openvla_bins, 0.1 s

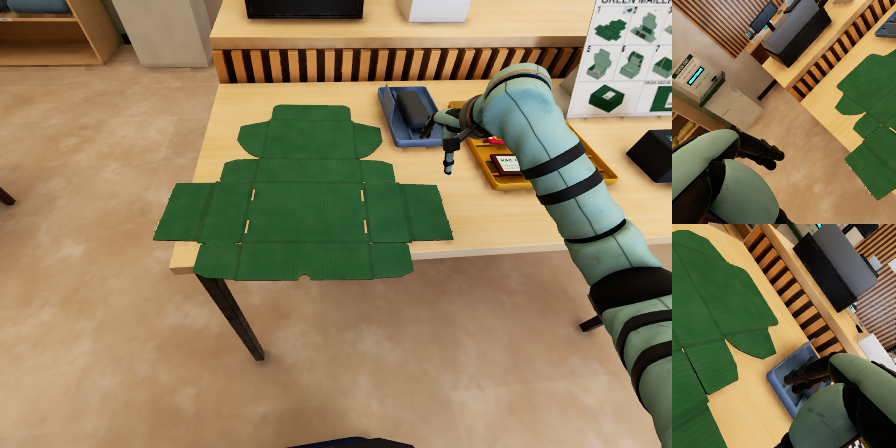R 195 -142 592, 0 52 85, -29 -82 50, 81, tips 13 -10 103, 18 89 104, 3 90 105. L -341 -135 203, -3 61 79, 14 79 -60, 81, tips 13 10 103, 18 -89 104, 3 -90 105. Base. Head -8 39. Camera 1273, 3 -61 -79

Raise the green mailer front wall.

129 136 130 119 130 134 255 128 128 128 128 128 128 128 128 128 128 128 128 128 128 128 255 128 128 128 128 128 128 128 128 128 128 128 128 128 128
